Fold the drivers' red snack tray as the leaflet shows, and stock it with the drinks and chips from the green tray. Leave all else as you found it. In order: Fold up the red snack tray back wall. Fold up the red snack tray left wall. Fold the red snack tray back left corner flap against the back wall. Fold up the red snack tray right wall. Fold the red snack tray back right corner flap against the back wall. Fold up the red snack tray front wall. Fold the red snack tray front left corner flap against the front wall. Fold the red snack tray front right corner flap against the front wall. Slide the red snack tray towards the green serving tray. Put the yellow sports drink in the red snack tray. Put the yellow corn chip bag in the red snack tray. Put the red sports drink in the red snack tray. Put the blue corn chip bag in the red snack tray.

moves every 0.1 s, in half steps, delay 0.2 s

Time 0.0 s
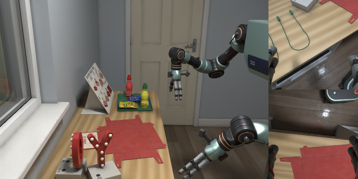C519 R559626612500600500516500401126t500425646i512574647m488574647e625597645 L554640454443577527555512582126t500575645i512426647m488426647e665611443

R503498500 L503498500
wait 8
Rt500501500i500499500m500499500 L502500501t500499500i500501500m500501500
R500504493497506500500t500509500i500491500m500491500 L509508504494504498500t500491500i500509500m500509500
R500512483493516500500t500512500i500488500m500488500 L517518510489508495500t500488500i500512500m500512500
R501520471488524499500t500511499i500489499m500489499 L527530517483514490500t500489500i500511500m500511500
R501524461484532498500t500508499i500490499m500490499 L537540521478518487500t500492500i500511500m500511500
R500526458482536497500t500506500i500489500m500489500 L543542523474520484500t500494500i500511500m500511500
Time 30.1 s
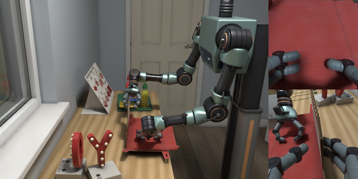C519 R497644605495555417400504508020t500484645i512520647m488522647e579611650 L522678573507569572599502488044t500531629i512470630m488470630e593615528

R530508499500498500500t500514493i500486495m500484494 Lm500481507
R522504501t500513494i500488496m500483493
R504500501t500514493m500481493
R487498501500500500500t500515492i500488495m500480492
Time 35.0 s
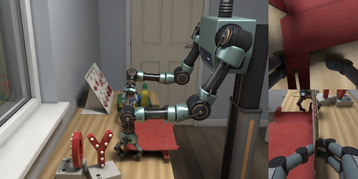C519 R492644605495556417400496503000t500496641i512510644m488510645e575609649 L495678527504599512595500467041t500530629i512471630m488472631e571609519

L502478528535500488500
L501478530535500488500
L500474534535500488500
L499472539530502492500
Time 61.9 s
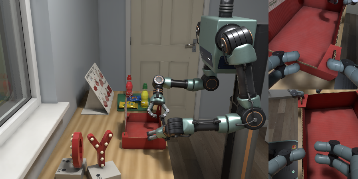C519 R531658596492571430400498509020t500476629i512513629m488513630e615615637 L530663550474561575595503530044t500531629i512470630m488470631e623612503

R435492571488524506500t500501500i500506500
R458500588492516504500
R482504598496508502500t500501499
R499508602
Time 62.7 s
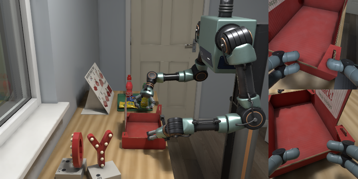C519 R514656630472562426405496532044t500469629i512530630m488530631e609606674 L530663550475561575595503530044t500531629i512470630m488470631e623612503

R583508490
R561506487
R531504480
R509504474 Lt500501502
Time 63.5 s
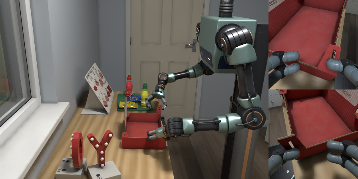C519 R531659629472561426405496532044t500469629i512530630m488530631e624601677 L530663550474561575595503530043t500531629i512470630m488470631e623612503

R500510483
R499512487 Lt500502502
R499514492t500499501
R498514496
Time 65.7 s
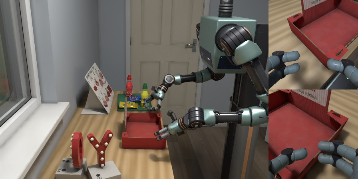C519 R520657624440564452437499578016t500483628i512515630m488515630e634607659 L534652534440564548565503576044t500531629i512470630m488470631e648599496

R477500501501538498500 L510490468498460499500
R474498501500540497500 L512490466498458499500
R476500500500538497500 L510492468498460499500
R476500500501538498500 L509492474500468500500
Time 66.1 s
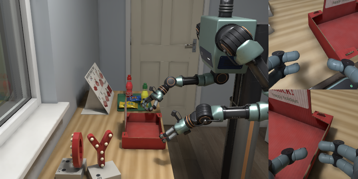C519 R515658625430565470460500592018t500482629i512517630m488516630e635609644 L536650527430565529540503591044t500531629i512470630m488470631e655595502

R474502501501538498500 L507494480500478500500
R473506500498534496500 L503498490498488499500
R474514501495530497500
R482536502497520498500 L500498500500498500500
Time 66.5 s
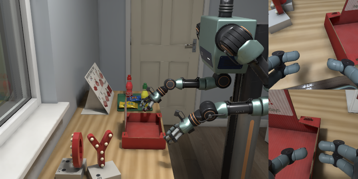C519 R510658626426566489486501599018t500482629i512517630m488517630e631611628 L538649521425565514521503598044t500531629i512470630m488470631e658593508

R493554503500510500500
R499552502
R502540501502502501500
R502522501501502498500
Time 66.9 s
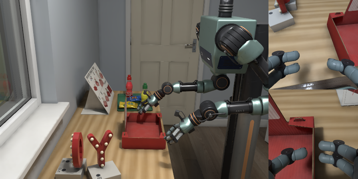C519 R507664626426567497498503600018t500482629i512517630m488517630e628611625 L538649521425565513520504598044t500531629i512470630m488470631e659593509

R501508498
R500500500500500500500
Rt500505500i500496500m500496500
Rt500506500i500495500m500495500
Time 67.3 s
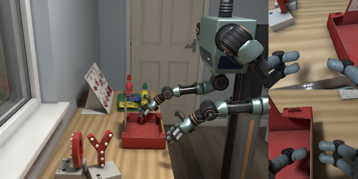C519 R507670626426567498500502600018t500482629i512517630m488517630e627612625 L538649521425565513520504598044t500531629i512470630m488470631e659593509

Ri500495500m500495500
Rt500504500i500495500m500495500
Rt500503500i500495500m500495500
Rt500503500i500495500m500495500
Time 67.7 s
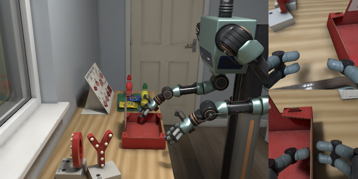C519 R507670626426567498499502600008t500487629i512512630m488512631e627612625 L538649521425565513520504598044t500531629i512470630m488470631e659593509

Rt500504500i500495500m500495500
Rt500499500i500499500m500499500
Rt500505496i500496497m500496497
Rt500511492i500492494m500492494
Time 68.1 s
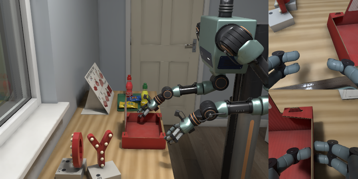C519 R507670626426567498499502600000t500490630i512507631m488507631e627612625 L538649521425565513520504598044t500531629i512470630m488470631e659593509

R499498502t500515489i500488492m500489492
R494498518503502500500t500513490i500489493
R491498540504504501500t500514490i500488493m500488493
R486500568t500514491
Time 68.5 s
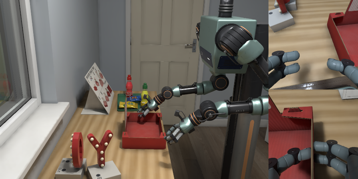C519 R506670627426567499500501600000t500491628i512506630m488506630e627612626 L538649521425565513520504598044t500531629i512470630m488470631e659593509

R482500588
R478500597
R479498595 L499500502
R483498579501500498500
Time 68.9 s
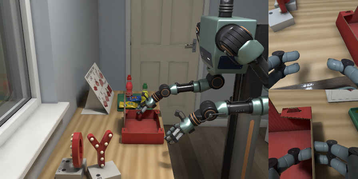C519 R503670644425567501501500600000t500492629i512507630m488507630e624613644 L538649521425565513520504598044t500531629i512470630m488470631e659593509

R488498558t500510493i500490495m500490495
R494498530t500504498i500497499m500496499
R499498509t500499500i500501500m500501500
Rt500498500i500502500m500502500
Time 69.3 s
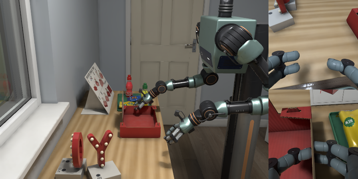C519 R500670656426567501501500600000t500492629i512506630m488506630e621612656 L538649521425565513520504598044t500531629i512470630m488470631e658593509

Rt500497499i500503499m500504499
Rt500496499i500504499m500504499
Rt500493500i500507500m500507500
Rt500495501
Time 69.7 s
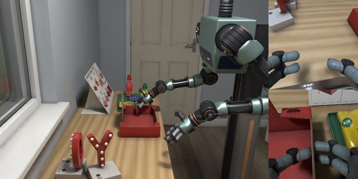C519 R500670656426567501501500600004t500489629i512509630m488509630e620611657 L538649521425565513520504598044t500531629i512470630m488470631e658593509

hold
hold
R500496500t500497500i500504500m500503500
R500484500t500489500i500512500m500512500
R501466498t500486501i500514500m500514500
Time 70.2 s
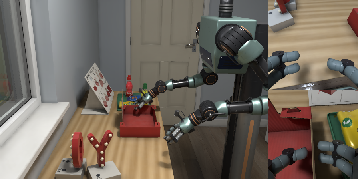C519 R500670656426567501501500600016t500483629i512516630m488516630e620611657 L538649521425565513520504598044t500531629i512470630m488470631e658593509

R502446494t500489502
R500432486
R498442464
R499454446t500500499
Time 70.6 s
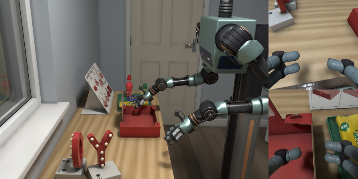C519 R500662655426567501501500600042t500470631i512529630m488529631e622610659 L538649521425565513520504598044t500531629i512470630m488470631e658593509

R499472443
R501480454
R500492476t500500499
hold
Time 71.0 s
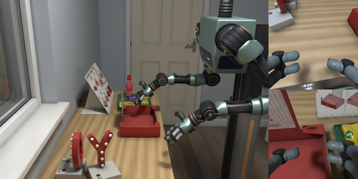C519 R500654646426567501501500600044t500469630i512530630m488530631e622613648 L538649521425565513520504598044t500531629i512470630m488470631e658593509

R500500500
hold
hold
Rt500495506i500505506m500505506
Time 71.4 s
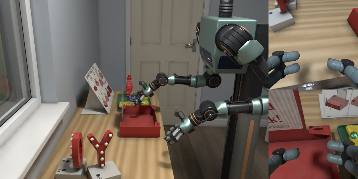C519 R500653644426567501501500600044t500469629i512530630m488530631e622613646 L538649521425565513520504598044t500531629i512470630m488470631e658593509

Rt500486513i500519514m500519514
Rt500467516i500533515m500534515
Rt500467511i500536509m500536509
Rt500474503
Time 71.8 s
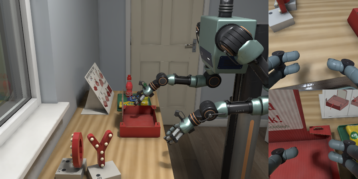C519 R500653644426567501501500600057t500463636i512537638m488537638e622613646 L538649521425565513520504598044t500531629i512470630m488470631e658593509

Rt500486499i500511500
Rm500503500
hold
R500498500500498500500t500504500i500496500m500496500
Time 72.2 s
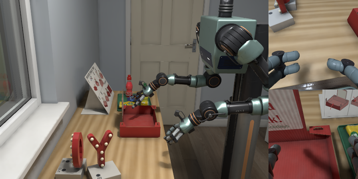C519 R500653644426567501501500600126t500425646i512574647m488574647e622613646 L538649521425565513520504598044t500531629i512470630m488470631e658593509

R500494503497492500500t500512500i500488500m500488500
R498486506497484500500i500489500m500489500
R497480510497474498500t500509499i500490499m500490499
R496474512497466498500t500507499i500490499m500490499
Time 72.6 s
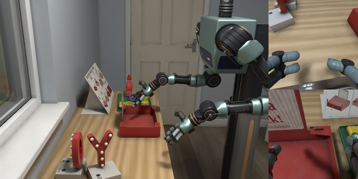C519 R500653644426567498497501600115t500433646i512566647m488565647e622613648 L538649521425565513520504598044t500531629i512470630m488470631e658593509

R496472512494462498500t500506500i500489500m500489500
R496472512494462498500t500506500i500488500m500488500
R497472515494462498500t500507500i500495500m500495500
R498472516494462498500t500507500i500495500m500495500
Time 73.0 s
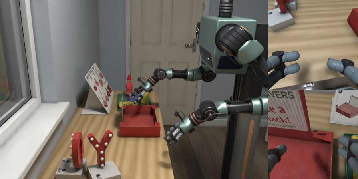C519 R499647646431568476471504596091t500443646i512551647m488551647e618606671 L538649521425565513520504598044t500531629i512470630m488470631e658593509

R500470517493462500500t500506500i500499500m500499500
R502470518493462500500i500493500m500493500
R502472521493462500500t500500499i500499500m500499500
R504470525493462500500t500502500i500498500m500498500
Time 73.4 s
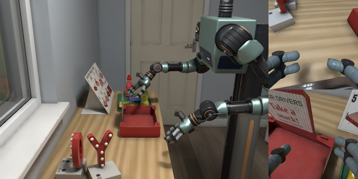C519 R499642649440567456447508584079t500450646i512546647m488546647e612597687 L538649521425565513520504598044t500531629i512470630m488470631e658593509

R506472529493462500500t500513500i500491500m500491500
R510472531492462501500t500502500i500501500m500501500
R514474539492462501500t500499500
R521478549492464501500
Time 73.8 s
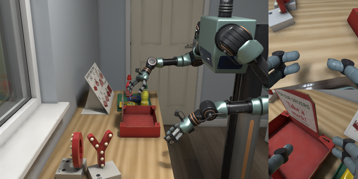C519 R500636655455564438426512566066t500458646i512541647m488541647e606589696 L538649521425565513520504598044t500531629i512470630m488470631e658593509

R530484568492464504500
R541490581493468507500
R550504589496478509500
R554516593497486510500
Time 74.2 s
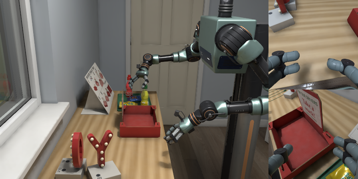C519 R506633668470559425412513546075t500453646i512545647m488545647e601582701 L537649521425565513520504598044t500531629i512470630m488470631e658593509

R554528590500496510500
R555536585500502510500
R555544585503510510500
R550546577503512510500
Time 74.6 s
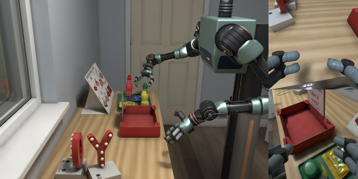C519 R518638687469556423409507541075t500453646i512546647m488545647e604576706 L538649521425565513520504598044t500531629i512470630m488470631e658593509

R544540566504512508500
R532530545503508507500
R515514523
R505504506502502501500
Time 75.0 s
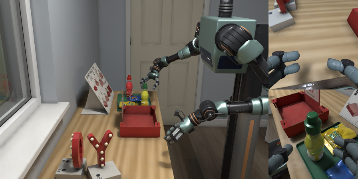C519 R526646701460555427412500548075t500453646i512546647m488546647e608575706 L538649522425565513520504598044t500531629i512470630m488470631e658593509

hold
hold
hold
hold
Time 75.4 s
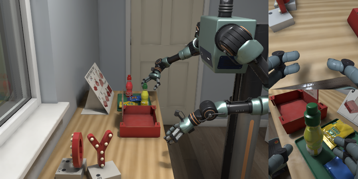C519 R527647702459556428413500549075t500453646i512546647m488546647e608575706 L538649521425565513520504598044t500531629i512470630m488470631e658593509

R498498496
hold
hold
hold
R495506489
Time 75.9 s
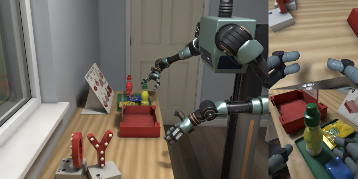C519 R526647702459556428413500549075t500453646i512546647m488546647e608575706 L538649521425565513520504598044t500531629i512470630m488470631e658593509

R489514480
R482522470
R479526463
R481526462
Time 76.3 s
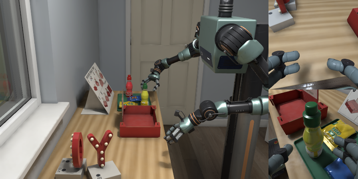C519 R524650699459556428413500549075t500453646i512546647m488546647e607579704 L538649521425565513520504598044t500531629i512470630m488470631e658593509

R481524464
R485520470
R489514477
R494506488
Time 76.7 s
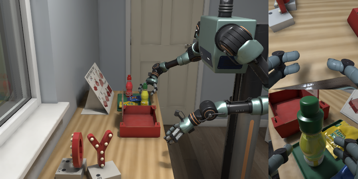C519 R520655692459556428413500549075t500453646i512546647m488546647e605585699 L538649521425565513520504598044t500531629i512470630m488470631e658593509

hold
R501498498
Rt500504500i500496500m500496500
Rt500505500i500495500m500495500
Rt500505500i500495500m500495500
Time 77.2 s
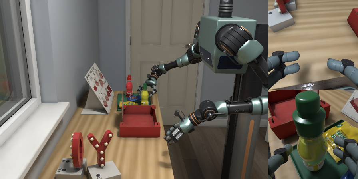C519 R519656691459556428413500549074t500454646i512545647m488545647e604586698 L538649521425565513520504598044t500531629i512470630m488470631e658593509

Rt500505500i500495500m500495500
Rt500505500i500495500m500495500
Rt500505500i500495500m500495500
Rt500505500i500495500m500495500
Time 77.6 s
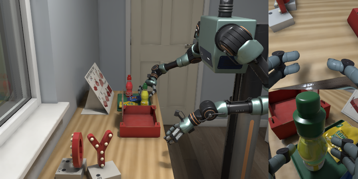C519 R519656691459556428413500549063t500459646i512540647m488540647e604586698 L538649521425565513520504598044t500531629i512470630m488470631e658593509

Rt500505500i500495500m500495500
Rt500505500i500495500m500495500
Rt500499500i500495500m500495500
Ri500499500m500495500
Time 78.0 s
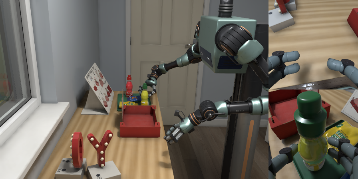C519 R520656691459556428413500549051t500465646i512533647m488533647e604586698 L538649521425565513520504598044t500531629i512470630m488470631e658593509

Rt500506499i500497500m500497500
Rt500519496i500490498m500491498
Rt500529491i500481495m500483495
R501496498t500530490i500478494m500479494
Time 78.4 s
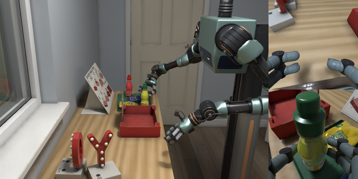C519 R519656691459556428413500549050t500465646i512532647m488531647e604586698 L538649521425565513520504598044t500531629i512470630m488470631e658593509

R501484498t500529490i500476493m500477493
R500468497
R496448495500502500500
R489432487498504499500
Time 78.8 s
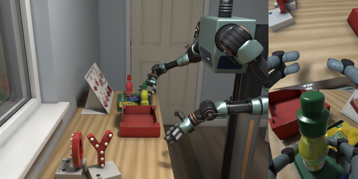C519 R519655691459556428413500549046t500468645i512532647m488531647e605585699 L537649522425565513520504598044t500531629i512470630m488470631e658593509

R468430470500508497500
R444436451498516496500
R433444435499520494500
R435448429499524494500
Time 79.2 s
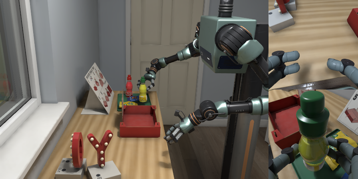C519 R513641685456556430416502554046t500468645i512532647m488531647e608575705 L538649522425565513520504598044t500531629i512470630m488470631e658593509

R445450419501526496500
R461452413501528496500
R480458410500528497500
R495464411500528497500
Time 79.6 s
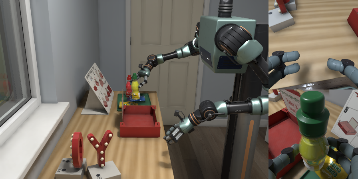C519 R501632670447559439427505568046t500468645i512532647m488531647e608574706 L537649521425566512520504598044t500531629i512470630m488470631e658593509

R505474413500526500500
R510482416502524501500
R515488420500522503500
R511494422500522503500
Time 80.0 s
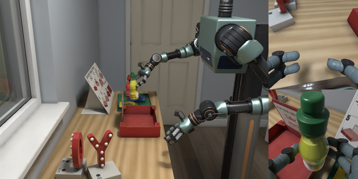C519 R500627655438559449439505579046t500468645i512532647m488531647e611575705 L537649521425565513520504598044t500531629i512470630m488470631e658593509

R504500425501520506500
R495502428503520507500
R487506435503518507500
R479506446501514506500
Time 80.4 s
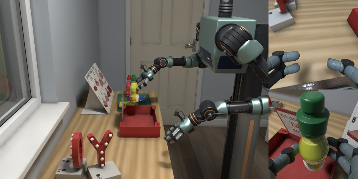C519 R501627638428558461453502588046t500468645i512532647m488531647e619599683 L538649521425565512520504598044t500531629i512470630m488470631e658593509

R484506464
R492502484500502503500
L502498501
R503498502
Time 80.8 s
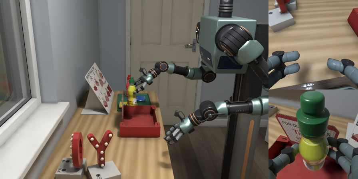C519 R498629630424556466459500591046t500468645i512532647m488531647e619610663 L537649521425565513520503598044t500531629i512470630m488470631e658593509

hold
hold
B498499502
B491497513
